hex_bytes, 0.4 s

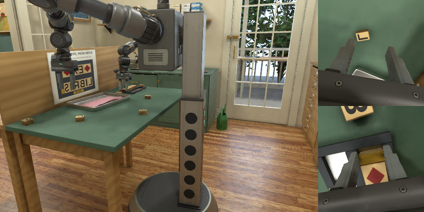R -274 352 1676, -6 99 -16, -93 0 37, 39. L -427 201 1026, 0 100 0, -97 0 26, 51. Base. Camera 384, 0 28 96, 100 1 0

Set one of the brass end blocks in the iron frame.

8058048037FC8017E18CE8008008008008008008A1800800800
